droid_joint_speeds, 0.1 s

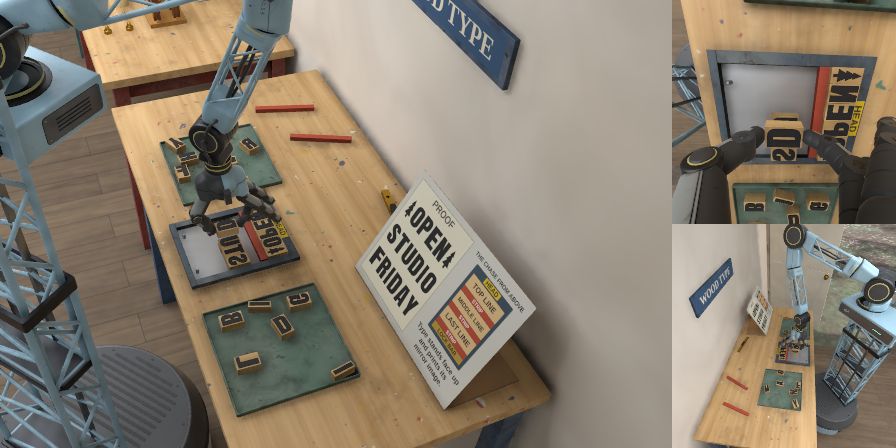R joints 57 67 13 134 28 -25 -40, 334 -253 947, 3 -2 -100, 78 -62 4, 48, tips 0 -37 176, 30 120 161, 0 34 178, -30 116 165. Torso joints 862. Base. Camera -603 -1003 2139, 64 31 -71, 49 -87 5

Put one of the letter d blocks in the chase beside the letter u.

[-0.12, 0.13, 0.06, -0.08, 0.12, -0.07, -0.03, 0.78, 0.000, 0.000, 0.000, 0.000, 0.000, 0.000, 0.000, 0.000, 0.000, 0.000, 0.000, 0.000, 0.008, 0.000, 0.000, 0.00]
